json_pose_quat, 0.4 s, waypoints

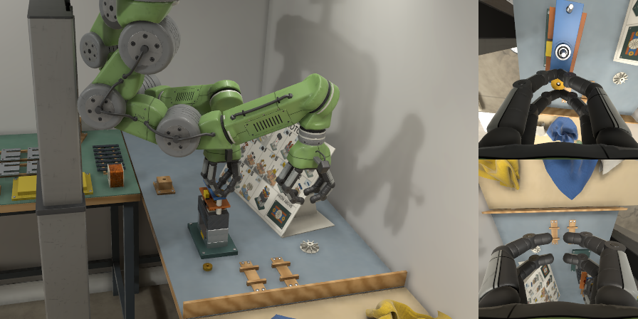R 415 -320 1074, 0 0 -100, -100 -1 0, 14, tips 18 -15 131, 18 15 131, -18 15 131, -18 -15 130. L 283 -84 991, 0 0 -100, 99 12 0, 0, tips 19 2 145, 18 -5 146, -18 -1 145, -18 6 146. Base. Camera -103 -1388 1703, 29 86 -42, 96 -29 7
{"right": {"position": [0.415, -0.320, 1.074], "rotation": [0.000, -0.711, 0.703, 0.002], "gripper": 0.014, "thumb": [0.018, -0.015, 0.131], "index": [0.018, 0.015, 0.131], "middle": [-0.018, 0.015, 0.131], "ring": [-0.018, -0.015, 0.130]}, "left": {"position": [0.283, -0.084, 0.991], "rotation": [0.002, -0.662, -0.750, 0.001], "gripper": 0.000, "thumb": [0.019, 0.002, 0.145], "index": [0.018, -0.005, 0.146], "middle": [-0.018, -0.001, 0.145], "ring": [-0.018, 0.006, 0.146]}, "base": [0.000, 0.000, 0.000]}

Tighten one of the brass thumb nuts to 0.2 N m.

{"right": {"rotation": [0.000, -0.711, 0.703, 0.001]}, "left": {"position": [0.284, -0.084, 0.991], "rotation": [0.004, -0.935, -0.353, 0.001], "thumb": [0.018, -0.008, 0.139], "index": [0.018, 0.012, 0.137], "middle": [-0.018, 0.015, 0.136], "ring": [-0.018, -0.013, 0.136]}}
